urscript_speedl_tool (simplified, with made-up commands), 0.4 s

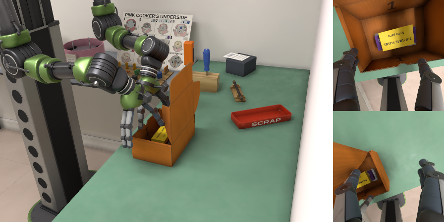R -95 556 886, 24 95 -20, -66 1 -75, 126, tips 0 -74 145, 12 74 147, -12 74 147. L -71 600 1063, 15 98 -9, -65 3 -76, 126, tips 0 76 145, 12 -74 147, -12 -75 146. Base. Camera 696, -2 48 88, 100 5 0

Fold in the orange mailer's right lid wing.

right: speedl(in_tool([0.030, -0.070, 0.026, 0.05, 0.12, 0.25]), a=5)
right: rq_move(0)
right: set_thumb([0.000, -0.004, -0.002])
right: set_index([0.000, 0.000, 0.000])
right: set_middle([0.000, 0.000, 0.000])
left: speedl(in_tool([-0.002, 0.001, 0.000, 0.00, 0.00, 0.00]), a=5)
left: rq_move(14)
left: set_thumb([0.000, -0.003, 0.000])
left: set_index([0.000, 0.000, 0.000])
left: set_middle([0.000, 0.003, 0.002])
set_base([0.000, 0.000, 0.000])
